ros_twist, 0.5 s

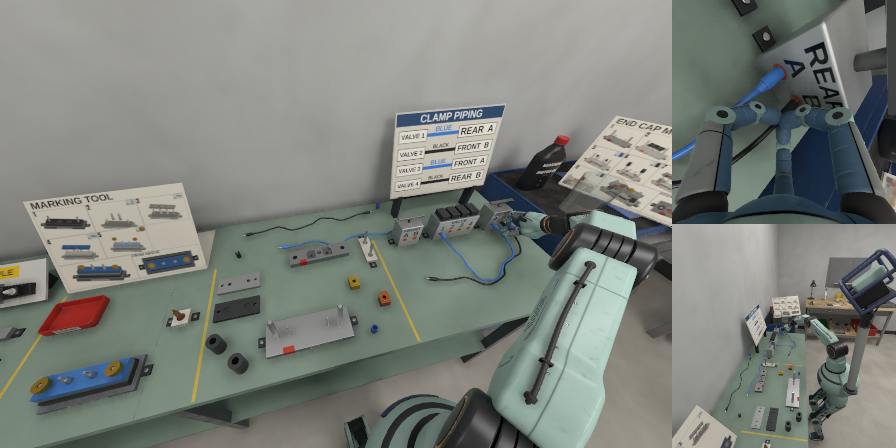R 474 -621 42, 69 -3 -72, 34 -87 36, 1, tips 0 -12 134, 3 1 129, -9 5 134. Base. Head -15 45. Camera 46 189 673, 68 -18 -71, -26 -97 0

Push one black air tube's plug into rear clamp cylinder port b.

twist: {linear: {x: 0.010, y: 0.000, z: 0.000}, angular: {x: 0.01, y: -0.02, z: 0.00}}
gripper: {position: 0.000}
thumb: {thumb_x: 0.000, thumb_y: 0.000, thumb_z: 0.000}
index: {index_x: 0.000, index_y: 0.000, index_z: 0.000}
middle: {middle_x: 0.000, middle_y: 0.000, middle_z: 0.000}
cmd_vel: {linear: {x: 0.000, y: 0.000}, angular: {z: -0.002}}
head: {pan: 0.00, tilt: 0.00}
